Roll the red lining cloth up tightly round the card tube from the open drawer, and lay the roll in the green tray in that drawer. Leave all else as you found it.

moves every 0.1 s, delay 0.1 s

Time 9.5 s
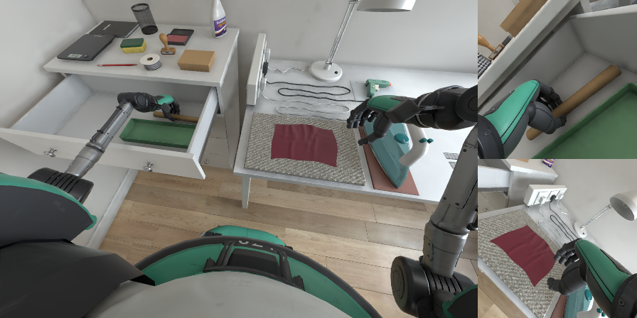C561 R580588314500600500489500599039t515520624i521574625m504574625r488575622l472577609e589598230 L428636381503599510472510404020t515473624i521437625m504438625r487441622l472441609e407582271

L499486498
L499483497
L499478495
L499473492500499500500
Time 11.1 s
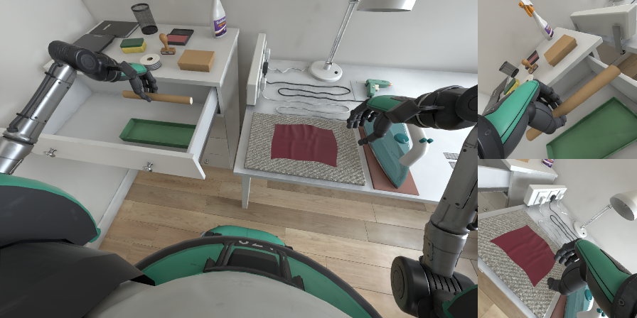C561 R580588314500600500489500599039t515520624i521574625m504574625r488575622l472577609e589598230 L425595366502600508476508403020t515473624i521437625m504438625r487441622l472442609e391569261

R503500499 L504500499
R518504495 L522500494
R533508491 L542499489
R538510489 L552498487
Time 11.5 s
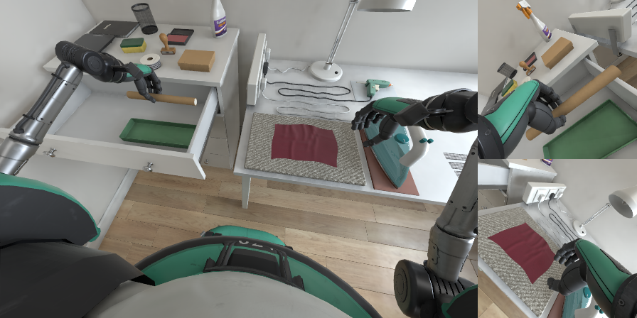C561 R586590312501600500489500599039t515520624i521574625m504574625r488575622l472577609e590598228 L432596364502600508475508403020t515473624i521437625m504438625r487441622l472442609e392570261

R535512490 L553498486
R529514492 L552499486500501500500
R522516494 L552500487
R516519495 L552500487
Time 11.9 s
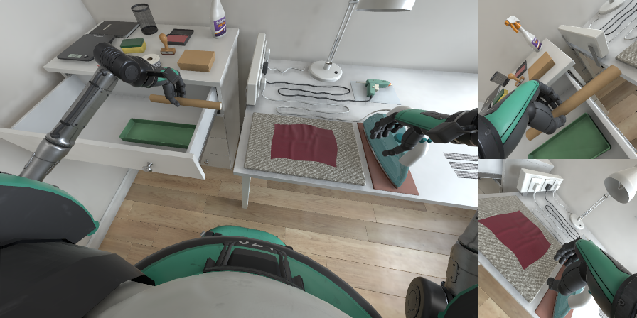C561 R601596308500600500489500599039t515520624i521574625m504574625r488575622l472577609e592597219 L457595357502600508475508404020t515473624i521437625m504438625r487441622l472442609e400577268

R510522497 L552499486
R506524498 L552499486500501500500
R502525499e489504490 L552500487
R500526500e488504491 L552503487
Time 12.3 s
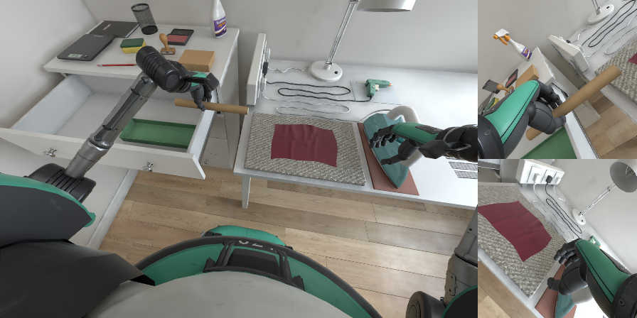C561 R604605307500600500489500599039t515520624i521574625m504574625r488575622l472577609e590598215 L477595352502600508474508404020t515473624i521437625m504438625r487441622l472442609e408581273

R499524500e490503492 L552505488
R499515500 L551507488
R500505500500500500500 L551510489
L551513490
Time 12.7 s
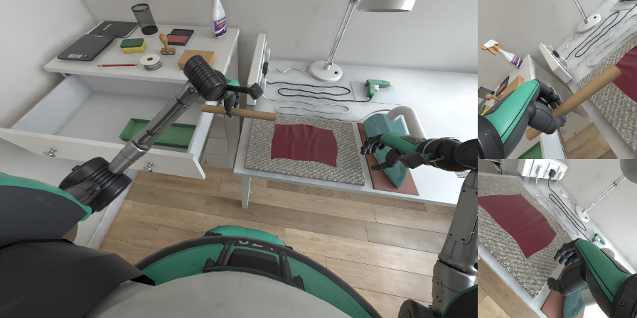C561 R603614307500600500489500599039t515520624i521574625m504574625r488575622l472577609e585600211 L502599346502600508474508404020t515473624i521437625m504438625r487441622l472442609e428588280

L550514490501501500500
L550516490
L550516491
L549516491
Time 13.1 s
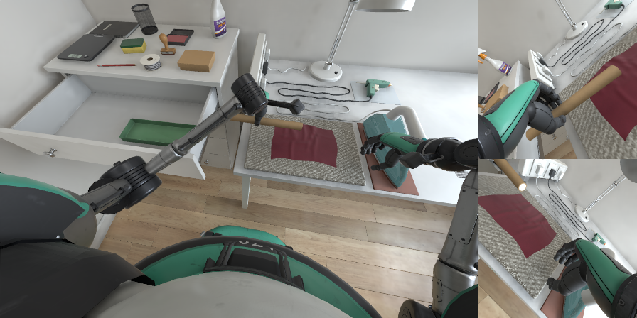C561 R603613307500600500489500599039t515520624i521574625m504574625r488575622l472577609e586600211 L525606342501600508474508404020t515473624i521437625m504438625r487441622l472442609e445590282

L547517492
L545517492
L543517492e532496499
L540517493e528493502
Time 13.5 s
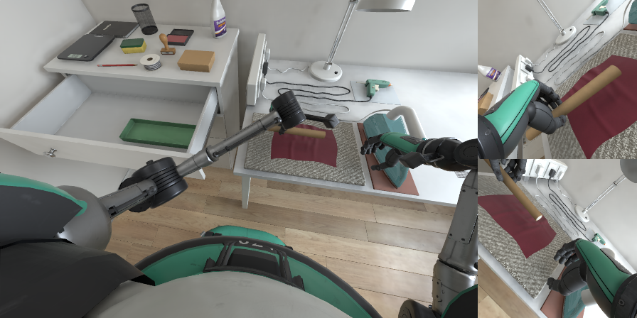C561 R603613307500600500489500599039t515520624i521574625m504574625r488575622l472577609e585600211 L545614339501600508474508404020t515473624i521437625m504438625r487441622l472442609e460590281

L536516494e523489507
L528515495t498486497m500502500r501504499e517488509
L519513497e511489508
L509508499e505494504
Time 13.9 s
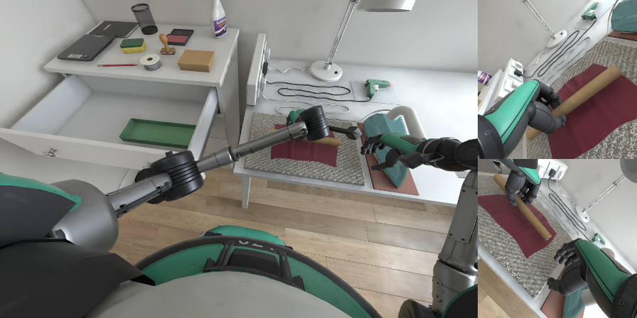C561 R603613307500600500489500599039t515520624i521574625m504574625r488575622l472577609e585600211 L557620337501600508474508404020t514473624i521438625m504438625r487440622l472442609e467586284

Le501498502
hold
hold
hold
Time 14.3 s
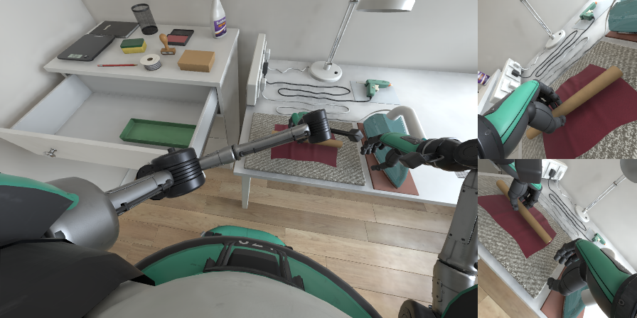C561 R603614307500600500489500599039t515520624i521574625m504574625r488575622l472577609e585600211 L558621337502600508474508404020t514473624i521438625m504438626r488440622l472442609e469584285

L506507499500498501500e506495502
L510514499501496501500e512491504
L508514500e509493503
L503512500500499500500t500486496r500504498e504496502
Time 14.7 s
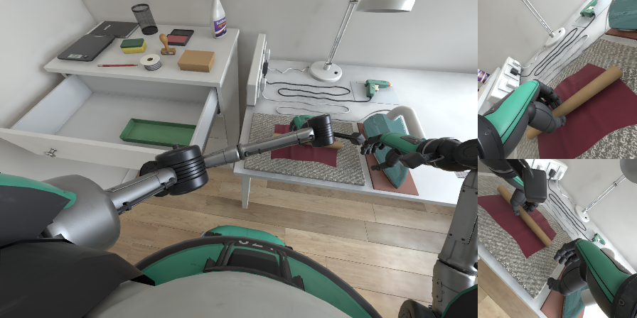C561 R603614307500600500489500599039t515520624i521574625m504574625r488575622l472577609e585600211 L561626337500600509477509403020t514473624i521438625m504438626r488440622l472442609e472582286

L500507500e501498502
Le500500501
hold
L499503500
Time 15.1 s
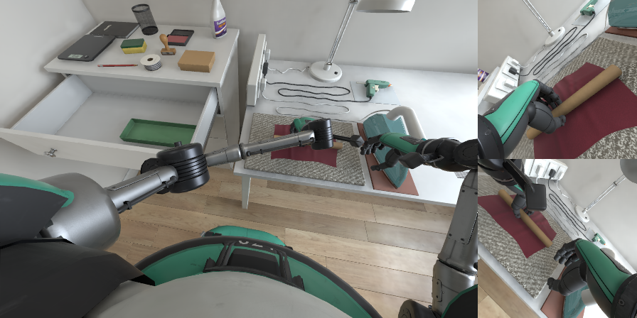C561 R604614307500600500489500599039t515520624i521574625m504574625r488575622l472577609e586600211 L562627337501600509478509403020t514473624i521437625m504438626r487440622l472442609e473581287

R500500500 Lt500489497i500508498r500503499
R498501500499500500500 L499502499t500496499i500503499m500501500r500501500
R496502501 L499500499t500501500i500499500m500499500r500499500e499497503
R496502502499500500500 L499498499t500501500r500499500l500498500e499494506
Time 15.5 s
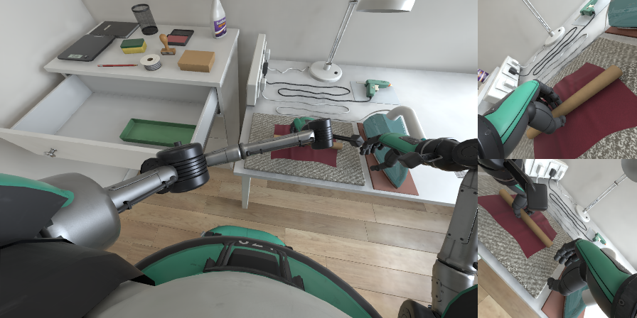C561 R603614307500600499489501599039t515520624i521574625m504574625r488575622l472577609e585600212 L561627337500600509478509403022t514474624i521437625m504437626r487440622l472442609e472580287

R495502502498500500500 L499494500t500501500i500498500m500498500r500498500l500497500e498493507
R493503502 L500487500t500502500i500497500m500497500r500498500l500497500e498491510
R491503502499500500500 L499480500t500504500i500495500m500494500r500494500l500494500e497487513
R486504503 L495480496499501500500t501507500i500491500m500490500r501491499l500490501e491486515
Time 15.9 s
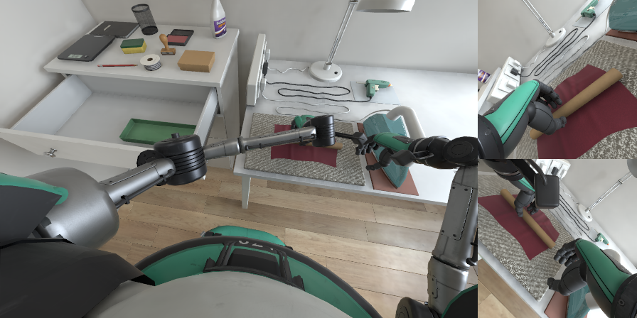C561 R600615308500600497489503599039t515520624i521574625m504574625r488575622l472577609e585600212 L561622337500600509478509403028t514477624i521433625m504433626r487436622l472438609e471576292

R481504504 L489483491498503501500t501505500r501491500l500489501e484488514
R477506505 L480490484496507501500t501502500r500492500l500489500e473497511
R476506505 L472496477495509501500e463504506
R475507505 L467502473494510501500e460507502
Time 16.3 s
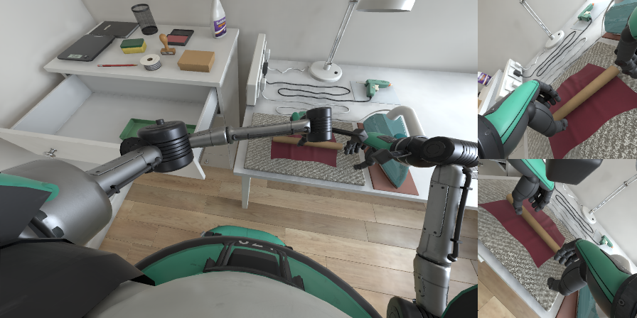C561 R591618310500600497489503599039t515520624i521574625m504574625r488575622l472577609e581602213 L553617330500600504469504405040t515481624i521426625m504425626r487426622l472424609e460574296

R477507505 L468504473494511501500e461510496
R483509504 L475508478495509501500e470511492
R489510503 L483512485496506501500
R494511501500500500500 L491515493
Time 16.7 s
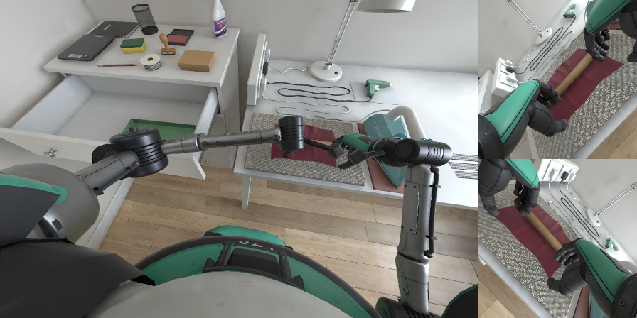C561 R583621312500600497489503599039t515520624i521574625m504574625r488575622l472577609e578603213 L543620321499600498458498409040t515481624i521426625m504425626r487425622l472423609e448578295

R499512500 L497517498
R500508500 L500512500
hold
hold
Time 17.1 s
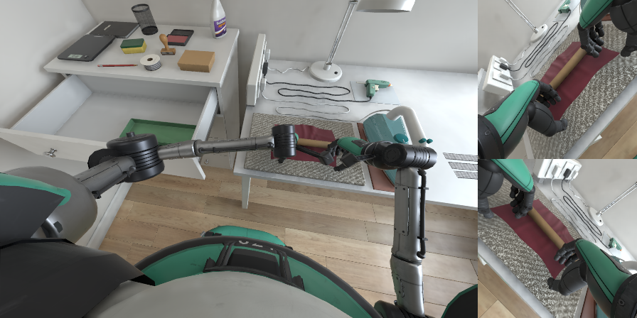C561 R582625312500600497489503599039t515520624i521574625m504574625r488575622l472577609e577603212 L541625320499600497456497410040t515481624i521426625m504425626r487425622l472423609e446580293

hold
R500500500
L500500500
R501503502499500500500 L501503502499500501500
R501507504498499500500 L501507505499499501500
R501508505 L501508506
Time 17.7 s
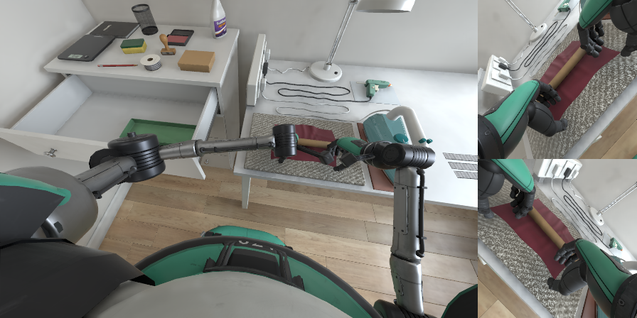C561 R583627313500600495489505599039t515520624i521574625m504574625r488575622l472577609e577603213 L542627321498600496457496410040t515481624i521426625m504425626r487425622l472423609e446580293

R501507503 L501507504499499500500
R501506501 L501505501
R500505500 L500505500
L500505499m501499500
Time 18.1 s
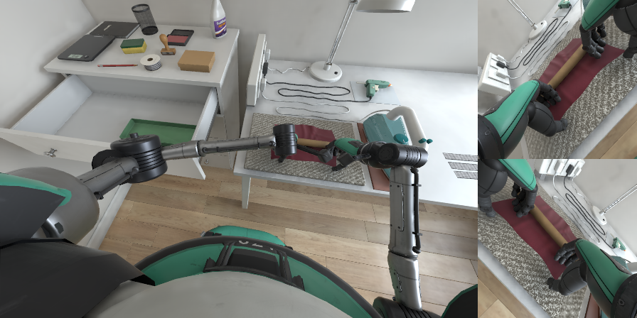C561 R583629314500600495488505599039t515520624i521574625m504574625r488575622l472577609e577603213 L542629322498600496458495409039t515481624i521427625m504426625r487425622l472423609e447580293

R500503500499500500500 Li501498501
hold
hold
R499503490i500501501m500501501 L498505490i501497501m500499500
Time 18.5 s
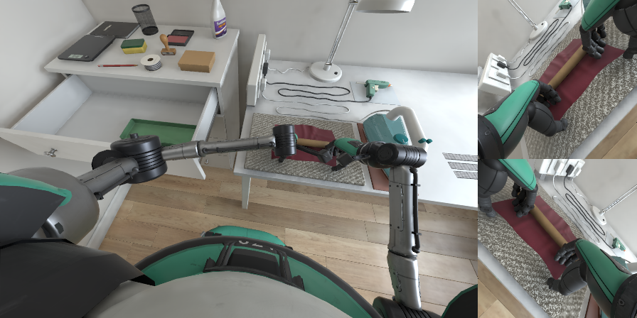C561 R583629314501600495488505599039t515520624i521574625m504574625r488575622l472577609e577603213 L542629322499600496458496409039t515481624i521427625m504426625r487425622l472423609e447580293

R498503482500500500500 L497504481
R497503477 L497504476500501501500i501499500
R496504477i500498500 L496504476i501504499
R497504478500500501500i501497500 L496504477500500500500i501506499e495503497
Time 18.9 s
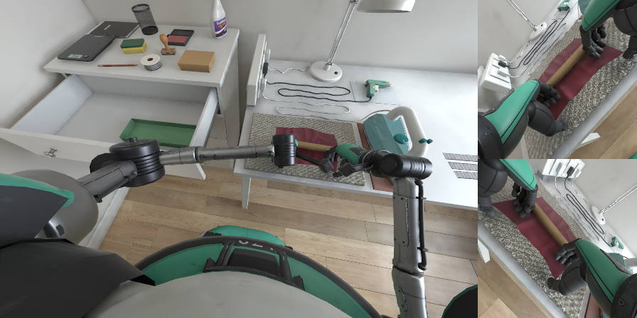C561 R582629306501600497488503599041t515520624i521577626m504576626r488575622l472577609e576602204 L541628314499600498458498409043t515481624i521420626m504425625r487425622l472423609e445583290

R497504479502500501500 L496503478501500500500i501507499
R497505482506500501500i500497499 L496504482505501498500i500507500
R498507485510500501500 L497505486510501496500
R499507488512500502500m500497499e494487467 L497506489512500495500i499505500
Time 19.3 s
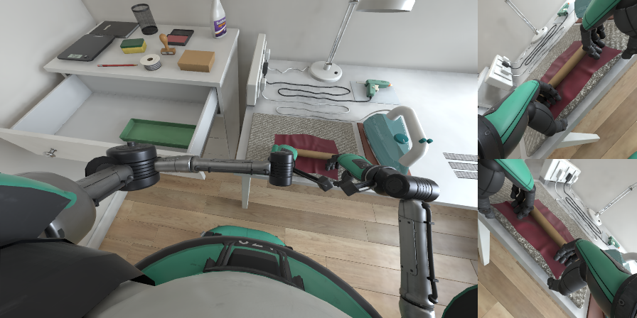C561 R580630300500600508488492599041t515520624i521573625m504577626r488575622l472577609e571599191 L540629307503600507458508410041t515481624i522424626m504425625r487425622l472423609e442584288

R500507491512500502500m501495499e503485469 L498506491512500495500
R501505494509500501500i500501500 L499505494509500496500i500505499
R501504496505500501500m501495499 L499503496505501497500
R500503498502500501500 L499502498502501499500
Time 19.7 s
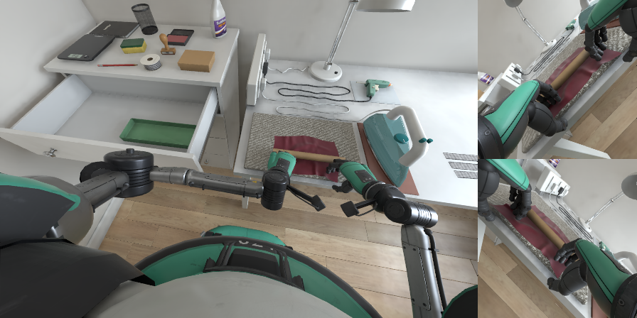C561 R580631298498597523489477597040t515520624i521574625m505576625r488575622l472577609e572594182 L539630305510597521459523412040t515481624i521427625m504425625r487425622l472423609e439586286

Rm500495500 Lm499501500
L500501499
Li499502500
Rm499497500r500499500l500499500 Lr500501500
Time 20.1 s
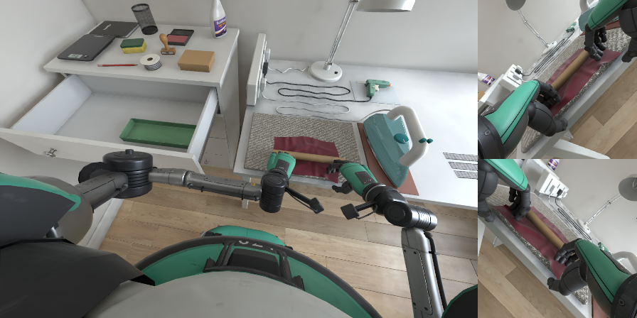C561 R580631298498597524489476596040t515520624i521574625m504575625r488575622l472577609e572594181 L539630305510597521458524412040t515481624i521427625m504425625r487425622l472423609e439586286

R500503499501500501500t500504500i500496500m500499500r500495500l500495500 L500501500502500499500t500495500i500505500m500505500r500505500l500505500
R499503499504500501500m499500500r500495500l500495500 L501502500504500498500
R499502499506500501500t500504500i500496500r500495500l500495500 L501501500505500498500i500505500m501505500r500506500l500505500
R499502500506500501500t500504500i500496500r500495500l500495500 L501501499505500498500t500496500i500505500m501505500r500506500l500505500
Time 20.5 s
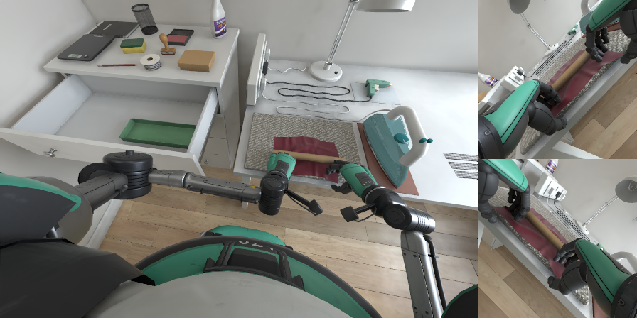C561 R580631298496596529489471595034t515523624i521571625m503575625r488570622l472572609e571593179 L540630305512596526459529414031t515476624i521431625m504430625r487430622l472428609e439587285

R500501500506500501500m501500500r500495500l500495500 L500501499505500497500t500496500i500505500m500505500r500506500l500505500
R500501500506500501500t500503500i500496500r500495500l500495500 L500501499506500497500t500496500i500505500m500505500r500506500l500505500
R499501499507500501500t500504500i500496500r500495500l500495500 L500501499507500497500t500496500i500506500m500505500r500506500l500506500
R499502498508500501500i500496500r500495500l500495500 L500501497507500497500t500496500i500506500m500506500r500506500l500506500
